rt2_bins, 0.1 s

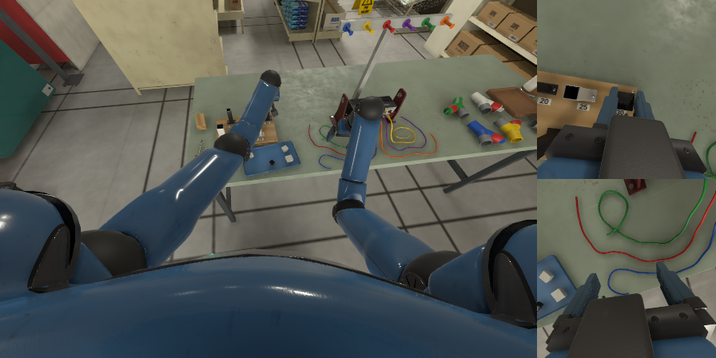R 622 -270 120, 34 0 -94, 0 -100 0, 94. L 830 58 123, 57 12 -81, 20 -98 0, 29. Camera 93 4 697, 48 3 -88, 6 -100 0

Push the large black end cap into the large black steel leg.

0 128 128 128 128 128 128 0 129 128 126 128 128 128 255
